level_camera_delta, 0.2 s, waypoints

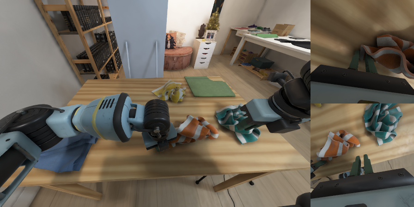R 283 277 191, 1 97 26, 100 0 -4, 11. L 24 423 191, 10 99 4, 94 -11 32, 19. Base. Head -6 43. Camera 717, 0 68 73, 100 0 0

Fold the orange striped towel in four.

R500500500 L502501501499500502481 B500500500
